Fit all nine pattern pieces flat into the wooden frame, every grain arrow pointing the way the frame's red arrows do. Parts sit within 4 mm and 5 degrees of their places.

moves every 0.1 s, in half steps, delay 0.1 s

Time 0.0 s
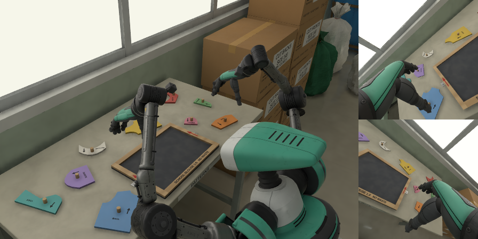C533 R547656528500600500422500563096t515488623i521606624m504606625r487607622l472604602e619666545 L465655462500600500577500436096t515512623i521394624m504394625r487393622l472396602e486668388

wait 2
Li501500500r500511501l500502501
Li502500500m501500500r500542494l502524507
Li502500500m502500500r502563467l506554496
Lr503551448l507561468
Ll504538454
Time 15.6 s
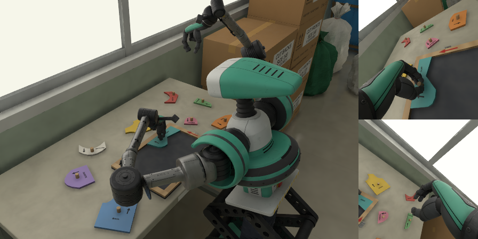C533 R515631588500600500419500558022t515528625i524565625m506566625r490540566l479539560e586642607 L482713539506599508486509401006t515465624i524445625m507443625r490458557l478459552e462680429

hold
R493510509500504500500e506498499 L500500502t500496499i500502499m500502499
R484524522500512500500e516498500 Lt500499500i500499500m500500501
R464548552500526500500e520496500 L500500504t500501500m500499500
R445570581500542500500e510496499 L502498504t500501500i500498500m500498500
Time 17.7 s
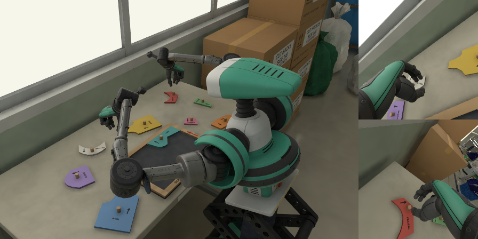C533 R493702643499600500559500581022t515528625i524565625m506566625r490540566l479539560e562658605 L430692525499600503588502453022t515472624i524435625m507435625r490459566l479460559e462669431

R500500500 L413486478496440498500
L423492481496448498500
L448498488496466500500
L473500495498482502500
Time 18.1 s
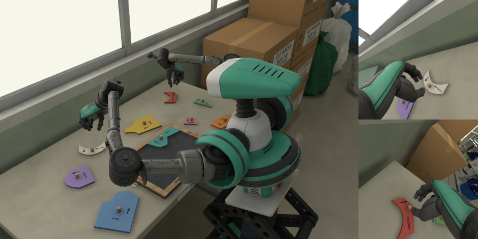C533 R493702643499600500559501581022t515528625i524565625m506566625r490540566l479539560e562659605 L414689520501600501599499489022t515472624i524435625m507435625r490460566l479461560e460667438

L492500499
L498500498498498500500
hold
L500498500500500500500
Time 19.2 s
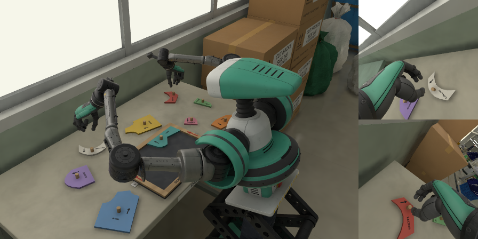C533 R493702643499600500559501581022t515528625i524565625m506566625r490540566l479539560e562658605 L410689519500600500600500498022t515472624i524435625m507435625r490460566l479461560e460666441

R502526496
R502538496
R500544498500498500500t500504500i500497500m500497500
R500540498t500506500i500495500m500495500
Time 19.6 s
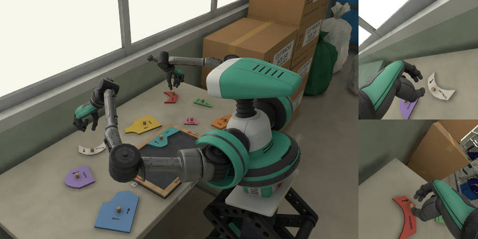C533 R493709643499600500558501581022t515528625i524565625m506566625r490540566l479539560e563662606 L410689519500600500600500498022t515472624i524435625m507435625r490460566l479461560e460666441

R502530498t500506500i500495500
R502520500t500505500i500494500m500495500
R502510500t500505500i500494500m500495500
Rt500505500i500494500m500495500
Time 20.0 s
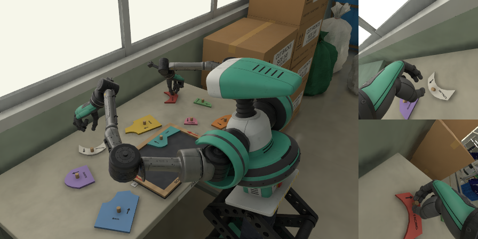C533 R493715642499600500558501582011t515534625i524560626m506561625r490540566l479539560e563663606 L410689519500600500600500498022t515472624i524435625m507435625r490460566l479461560e460666441

Rt500501499i500498499m500500499
R500500500498500500500t500506498i499497499m500498499r500500499l500500499
Rt500509497i499496498m500497498r500500497l501500497
hold
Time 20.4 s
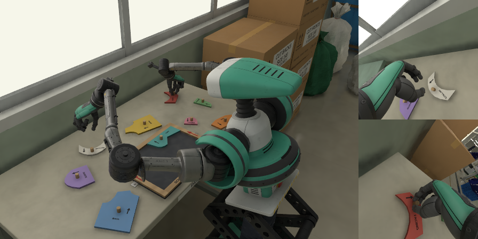C533 R493715642499600499558501581007t515535625i524557626m506559625r490540566l479539559e563664607 L410689519500600500600500498022t515472624i524435625m507435625r490460566l479461560e460666441

Rm500496498r500500497
R500490500r500500497l501500497
R500480498
R502458496500498500500r500500497
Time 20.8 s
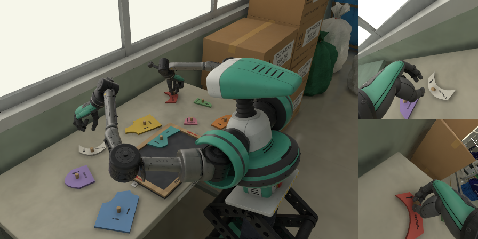C533 R493715643499600499558501581006t515536624i524556625m506558625r490540562l479539556e563663606 L410689519500600500600500498022t515472624i524435625m507435625r490460566l479461560e460666441

R501442488500492500500r500500497l500500498
R500446468500478500500
R502460445500464500500e541468509
R501480423500450500500t501509497r500501499l500501499e548464511
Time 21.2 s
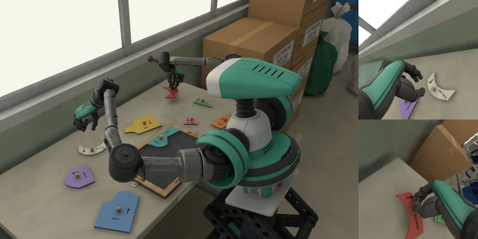C533 R493703637499600499548501588006t515536625i524556625m506558625r491540559l479539553e568657607 L410689519500600500600500498022t515472624i524435625m507435625r490460566l479461560e460666441

R502494409500440498500
R501502405500436498500
R499500405498436500500i499496499m500496499r499501499l500501499
R501500403498436500500
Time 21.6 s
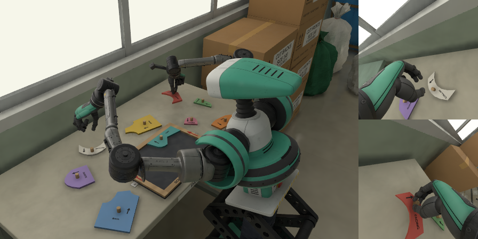C533 R494702621500600500511500599006t515537624i524556625m506558625r491541558l479540552e576654609 L410689519500600500600500498022t515472624i524435625m507435625r490460566l479461560e460666441

R501500403498434500500
R499500405498434500500t501508498i499495498r500502499l500501500
R499498405500436500500
R501498405500436500500
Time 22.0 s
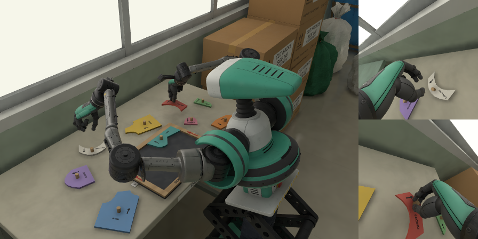C533 R494702600500600500463500593006t515537624i524556626m506558625r490542557l478541552e583654611 L410689519500600500600500498022t515472624i524435625m507435625r490460566l479461560e460666441

R501500405498436500500
R499500405498436498500
R499500405498434498500
R499500405498434500500
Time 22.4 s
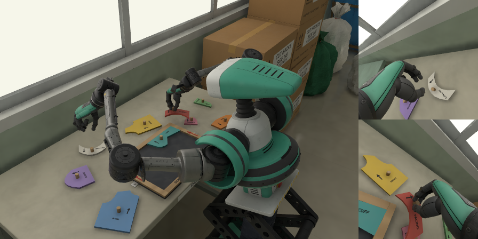C533 R495702577500600501420500560006t515536625i524556625m506558625r490543557l478542552e585655612 L410689519500600500600500498022t515472624i524435625m507435625r490460566l479461560e460666441

R499500405498436502500
R499498405498436500500
R499500405498436500500
R499502407498436500500
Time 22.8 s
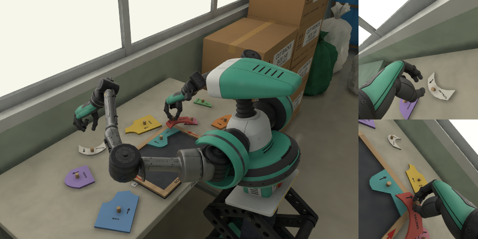C533 R495702559500600501402499521006t515536625i524556625m506558625r490543557l478542552e583656612 L410689519500600500600500498022t515472624i524435625m507435625r490460566l479461560e460666441

R498506414498440500500t502509497e467506494
R498518434498454500500e473504495
R499528456498470500500e477512497
R499528478498484500500
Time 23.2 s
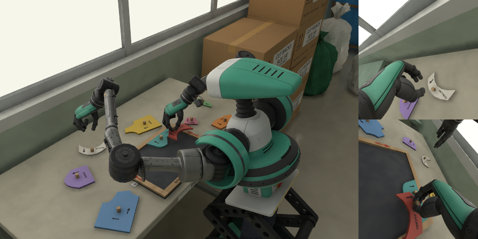C533 R495704541499600501402499478006t516537624i524556625m506558625r490543557l478542552e577657610 L410689519500600500600500498022t515472624i524435625m507435625r490460566l479461560e460666441

R499518492
hold
R500502500
hold
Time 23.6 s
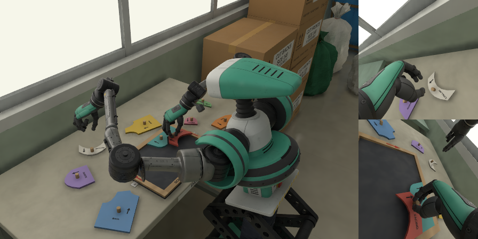C533 R495708538499600500404499471006t516537624i524556625m506558625r490543557l478542552e575659610 L410689519500600500600500498022t515472624i524435625m507435625r490460566l479461560e460666441

hold
R498500502502502500500
R498502502504502502500
R498504502
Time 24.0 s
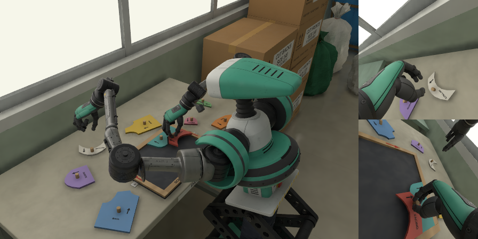C533 R495708538499600500404499472006t516537624i524556625m506558625r490543557l478542552e575659610 L410689519500600500600500498022t515472624i524435625m507435625r490460566l479461560e460666441

R498504502502500502500
R498506500
R500508500502500500500
R502510500
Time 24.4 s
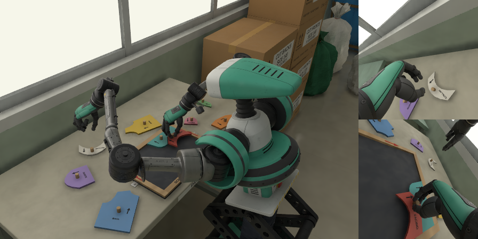C533 R494710538498600502404499472006t516537624i524556625m506558625r490543557l478542552e574659610 L410689519500600500600500498022t515472624i524435625m507435625r490460566l479461560e460666441

R500510500
R496508504
R495504511
R497502510
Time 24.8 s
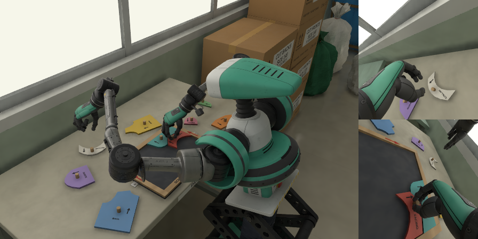C533 R494712539498600503404499472006t516537624i524556625m506558625r490543557l478542552e574660610 L410689519500600500600500498022t515472624i524435625m507435625r490460566l479461560e460666441

R498504504
hold
hold
hold
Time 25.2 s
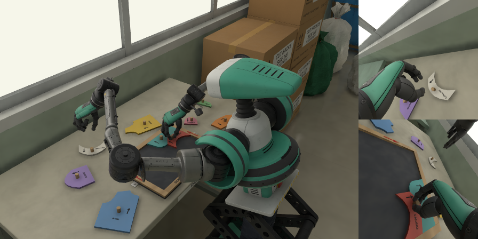C533 R494712540498600503404499472005t516537624i524556625m506558625r490543557l478542552e574661611 L410689519500600500600500498022t515472624i524435625m507435625r490460566l479461560e460666441

Rt501504499i499498499m500498499 L502510500500494500500
R498502500t499500500i500499500m500500501 L502522500500488502500
Rt500499500i500501500m500501500 L500544500500488502500e500512496
R498498500t500499500i500502500m500502500 L500560500500492500500e499514494
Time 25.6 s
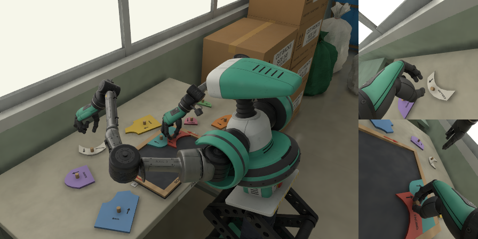C533 R493712540498600503404499472007t516535625i524557625m506558626r490543557l478542552e574661611 L410692519499600500600501503022t515472624i524435625m507435625r490460566l479461560e460667441

R498490500t500498500i500503500m500503500 L500550500500496500500
R498480500t500498500i500503500m500503500 L500530500
R501464506500502500500t500494499i500507500m500506500r500499502l500499501 L502512500
R502452518500506500500r500500504l501498505
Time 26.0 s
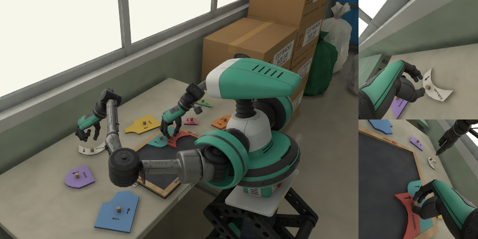C533 R493710540498600503404499472013t516533625i524560625m506561626r490543557l478542552e574660610 L410702519499600500600501506022t515472624i524435625m507435625r490460566l479461560e459670440

R505458546500514500500t499496500r500499505l500499503
R509474577500520500500m500501500r500499503l501498503e558496513
R514482601498528500500i499500500r500500502l501498503e572506516
R519484613498532500500r500500502e576508511
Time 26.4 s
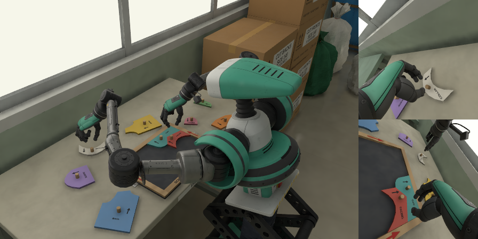C533 R494702553498600503401499484023t515528625i524565625m506566626r490542561l479539556e582658612 L410702519499600500600501506022t515472624i524435625m507435625r490460566l479461560e460670440

R525486614500534498500r500500502l500500502
R529482611500534500500r500500502
R534486607500534500500r500500502l500501501
R536484605500534498500l500500501
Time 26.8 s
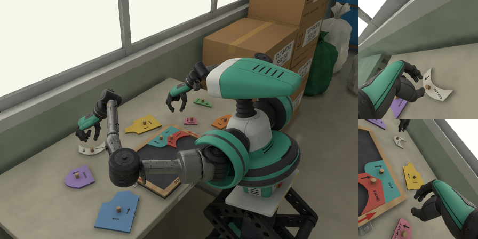C533 R500699578499600502400499510023t515528625i523565625m506566626r490542564l479539558e598661614 L410702519499600500600501506022t515472624i524435625m507435625r490460566l479461560e460670440

R540484602500534498500r500499501
R546484599500532500500
R551484595500532500500r500499501
R557484590500534500500
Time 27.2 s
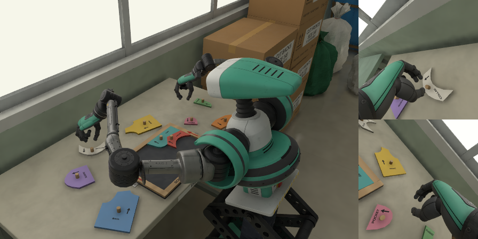C533 R510695603500600501407499537023t515528625i523565625m506566626r490541565l478539559e615666613 L410702519499600500600501506022t515472624i524435625m507435625r490460566l479461560e460670440

R560486588500534500500
R564486585500534498500
R568484581500534498500
R571484576500534500500
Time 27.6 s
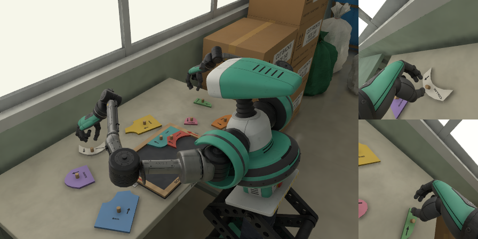C533 R524692622500600500420500560023t515528625i523565625m506566626r490540566l478539559e626669609 L410702519499600500600501506022t515472624i524435625m507435625r490460566l479461560e460670440

R579486573500534500500
R582488569500532500500
R578492564500530498500
R570496552500526498500
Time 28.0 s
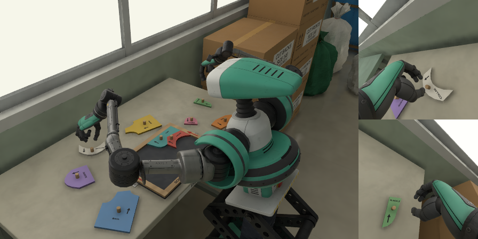C533 R539690636499600500435500576023t515528625i523565625m506566626r490540566l478539559e633672606 L410702519499600500600501506022t515472624i524435625m507435625r490460566l479461560e460670440

R548498533500518500500
R526498517502510500500
hold
R502500500
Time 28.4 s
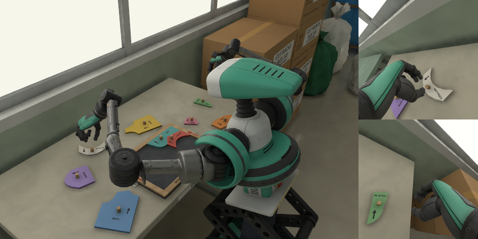C533 R548689643500600500445500583023t515528625i523565625m506566626r490540566l478539559e639674602 L410702519499600500600501506022t515472624i524435625m507435625r490460566l479461560e460670440

R500500500
hold
L500502500
L500514498
L500526498
L500536500
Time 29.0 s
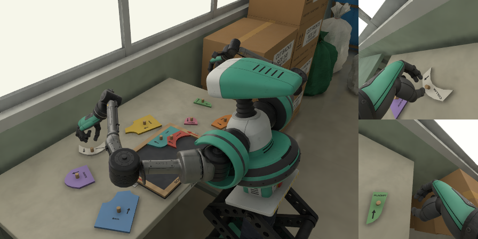C533 R548689643500600500445500583023t515528625i523565625m506566626r490540566l478539559e639674602 L410704519499600500600501506022t515472624i524435625m507435625r490460566l479461560e460671439

L500542500t500498500i500502500m500502500
L500538498t500496500i500504500m500505500
L500532500
L500520500t500496500i500504500m500505500
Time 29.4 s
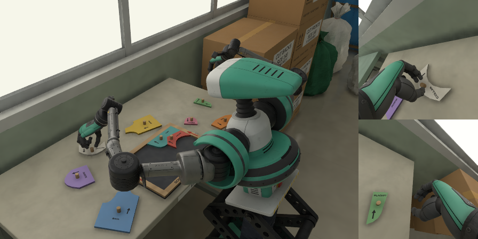C533 R548689643500600500444500583023t515528625i523565625m506566626r490540566l478539559e639674602 L410711519499600500600501506018t515470624i524437625m507437625r490460566l479461560e460674439

L500510500t500497500i500504500m500505500
Lt500497500i500504500m500505500
Lt499496500i500504500m500505500
Lt499501500i500505500m500499500
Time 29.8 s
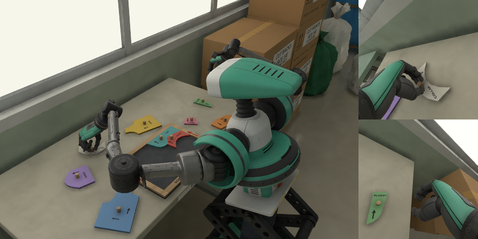C533 R548689643500600500444500583023t515528625i523565625m506566626r490540566l478539559e639674602 L410714519499600500600501506009t516467624i524442625m507443626r490460566l479461560e460675439

Li500505500
Li500505500
Lt500495499i499500499m500503499
Lt501492499i499501499m499505499r500500498l500500498
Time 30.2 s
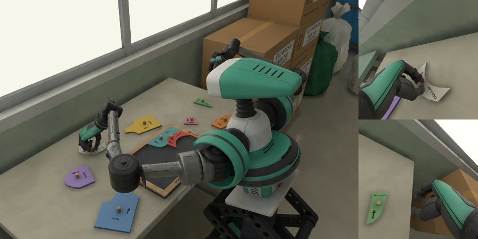C533 R548689643500600500444500583023t515528625i523565625m506566626r490540566l478539559e639674602 L410714519499600500600501506009t515468624i524447626m507441626r490460566l479461560e460675439

L500500498t501494499i499500499m499504499r500500497l500500497
Li500502499
Lr500500497l501499498
L500500500t500495498m500504498r500500497l501499498
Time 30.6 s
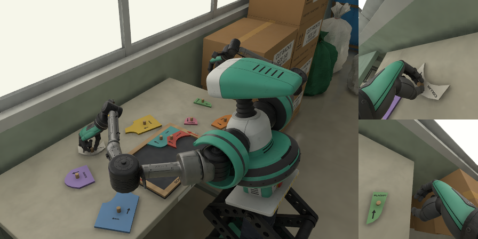C533 R548689643500600500444500583023t515528625i523565625m506566626r490540566l478539559e639674602 L410714519499600500600501506006t515466625i524446625m506443626r490460563l479461557e460675439

hold
L500496500i499501500r500499498l500499498
L500486500
L500468500
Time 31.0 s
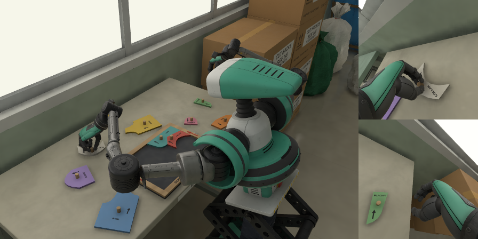C533 R548689643500600500444500583023t515528625i523565625m506566626r490540566l478539559e639674602 L410714519499600500600501506006t515466624i524446625m506443625r490459561l479460555e460674439

L500450500
L502448500e500476504
L502460500
L500478500t499495499r500499499
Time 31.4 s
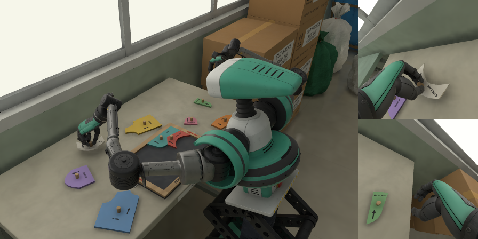C533 R548689643500600500444500583023t515528625i523565625m506566626r490540566l478539559e639674602 L410704519499600500600501506006t515466624i523446625m506443625r490459560l479459554e460670439

hold
hold
hold
hold
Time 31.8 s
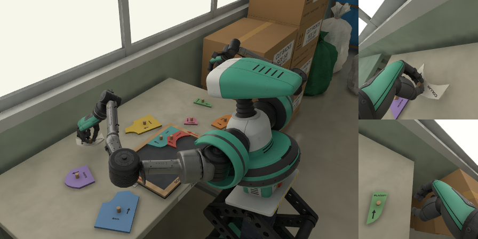C533 R548689643500600500444500583023t515528625i523565625m506566626r490540566l478539559e639674602 L410703519499600500600501506006t515466624i523446625m506443625r490458560l479459554e460670440

B499502500
B497508500
B493518500
Lt498495499 B489527500
B485535501
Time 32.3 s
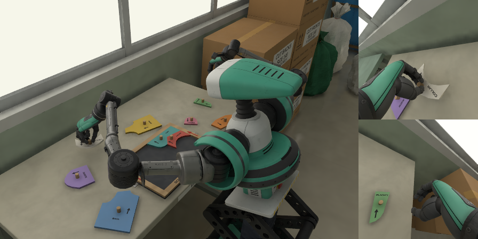C533 R547690638500600500444500583023t515528625i523565625m506566626r490540566l478539559e637674595 L409703515499600500600501506006t515466624i523446625m506443625r490458560l479459554e458670433

B483541501
B481546500
B480549500
B480550501
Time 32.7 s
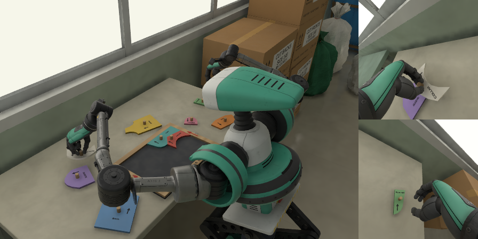C533 R543689621500600500444500583023t515528625i523565625m506566626r490540566l478539559e633674580 L405703497499600500600501506006t514466625i523446625m506443625r490458560l479459554e454670418

B480550501
B481548501
B482543500
B485537500
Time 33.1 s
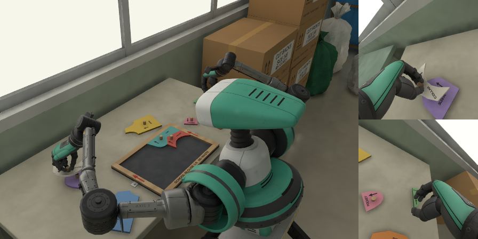C533 R536689598500600500444500583023t515528625i523565625m506566626r490540566l478539559e627674558 L399703473499600500600501506006t514466625i523446625m506443625r490458560l479459554e449670394

B488530501
B491522501
B494513500
hold
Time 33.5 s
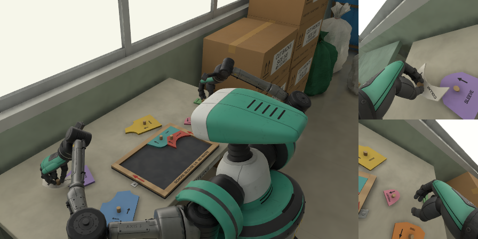C533 R533689583500600501444500583023t515528625i523565625m506566626r490540566l478539559e624674544 L395703459499600501600501507006t514466625i523446625m506443625r490458560l479459554e445670380

hold
hold
hold
hold
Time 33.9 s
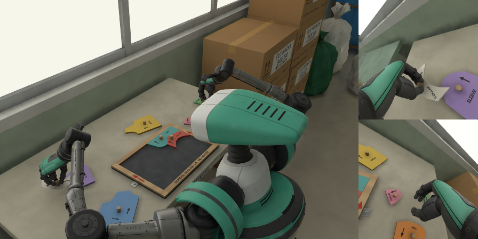C533 R533690583500600500444500583023t515528625i523565625m506566626r490540566l478539559e623674542 L395703458499600500600501507006t514466625i523446625m506443625r490458560l479459554e445670379

hold
hold
hold
L509496505500504500500
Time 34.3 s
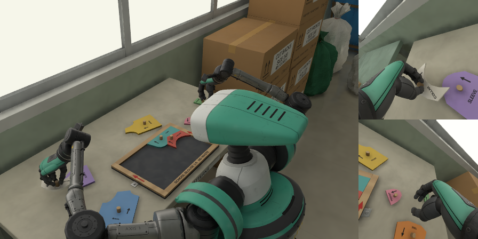C533 R533689582500600500444500583023t515528625i523565625m506566626r490540566l478539559e623674542 L395703458499600500600501507006t514466625i523446625m506443625r490458560l479459554e445670379

L519494512500512500500
L544494529500530500500
L570498548500546500500
L589500560500556500500
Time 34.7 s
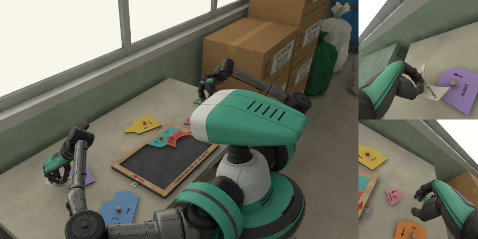C533 R533689582500600500444500583023t515528625i523565625m506566626r490540566l478539559e623674542 L402702463499600500600501491006t514466625i523446625m506443625r490458560l479459554e445671378

L598500565500562498500t500494498m500505498e499498506
L600498567500564498500t500493498r500500499l500500499e498498514
L601498569500566500500t500492498e497502523
L601498569502566498500m500506497r500500498l500499498e497502527
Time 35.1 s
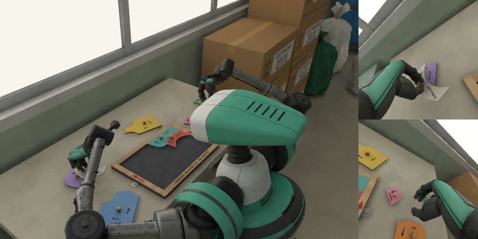C533 R533689582500600500444500583023t515528625i523565625m506566626r490540566l478539559e623674542 L420702476499600500588500452006t514466624i523446625m506443625r490458559l479459554e445671380

L601498569502566498500e496504535
L601498569500564500500r500499498e497500543
L601500569500564500500
L601498569502566498500
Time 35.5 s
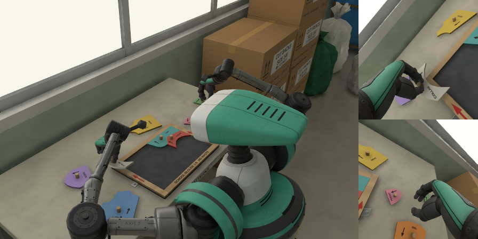C533 R533689582500600500444500583023t515528625i523565625m506566626r490540566l478539559e623674542 L442702491499600499555500416006t514466625i523446625m506443625r490458557l478458552e444671388

L600500567502566498500
L600498567500564498500
L601500569500564500500e514504583
L601500569502564500500e520504586
